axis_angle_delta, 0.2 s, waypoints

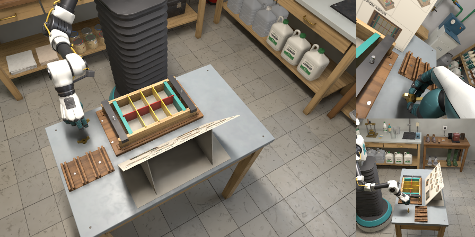R 494 -547 89, 0 0 -100, 96 -27 0, 13, tips 15 31 125, 24 60 125, 7 58 125, -9 40 58, -21 40 53. Base. Camera 1154 -609 970, -43 36 -83, 60 80 4

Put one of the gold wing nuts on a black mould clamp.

position: 2.3 3.9 2.1; rotation: 0.01 0.00 1.00 9.0; gripper: 0.0; thumb: 0.0 1.0 -0.3; index: -0.1 -0.5 -0.2; middle: 0.0 -0.5 -0.2; ring: -0.1 0.1 -0.2; little: 0.0 0.1 -0.1
base: 0.0 0.0 0.0
